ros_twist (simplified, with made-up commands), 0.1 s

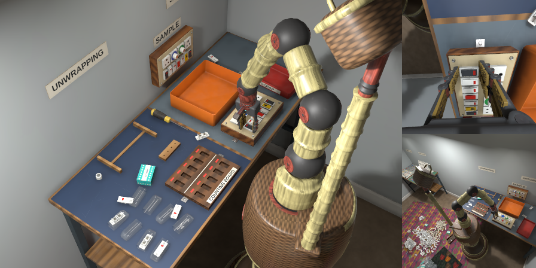R 247 -387 69, -6 -16 -98, 94 -35 0, 47. Base. Camera 138 915 1474, 16 -64 -75, -97 -24 0

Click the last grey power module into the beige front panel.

twist: {linear: {x: 0.000, y: 0.000, z: 0.000}, angular: {x: 0.00, y: 0.00, z: 0.00}}
gripper: {position: 0.062}
cmd_vel: {linear: {x: 0.000, y: 0.000}, angular: {z: 0.00}}
